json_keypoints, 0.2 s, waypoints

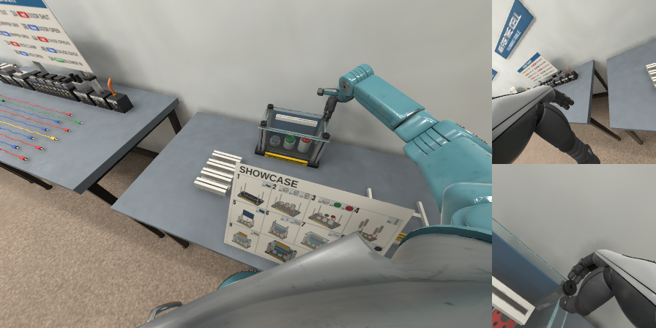R 574 -561 963, -1 0 -100, 76 -65 0, 35, tips 14 22 124, 24 72 125, 7 72 126. L 423 377 1213, 0 0 -100, -100 0 0, 96, tips 15 12 123, 21 -106 124, 4 -106 125. Base. Head -20 52. Camera 127 -26 1390, 58 -21 -79, -34 -94 0
{"right": {"points": [575.1, -560.9, 1082.8, 553.3, -543.3, 962.9, 595.4, -579.1, 962.7], "thumb": [14.5, 21.8, 124.3], "index": [23.8, 71.9, 125.2], "middle": [6.5, 72.3, 125.6]}, "left": {"points": [423.2, 377.6, 1332.7, 365.0, 377.3, 1212.8, 481.0, 377.2, 1212.6], "thumb": [15.2, 12.0, 123.1], "index": [21.2, -105.7, 124.2], "middle": [4.1, -106.2, 125.3]}, "base": [0.0, 0.0, 0.000], "head": [-0.347, 0.906]}

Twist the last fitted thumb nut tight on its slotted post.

{"right": {"points": [575.2, -562.4, 1082.9, 547.8, -553.9, 963.0, 601.7, -570.2, 962.8], "thumb": [14.6, 21.0, 124.3], "index": [23.7, 72.6, 125.2], "middle": [6.5, 72.7, 125.6]}, "left": {"points": [423.3, 377.0, 1332.7, 365.3, 377.0, 1212.7, 481.3, 377.0, 1212.7]}, "base": [-0.1, 0.1, 0.000]}
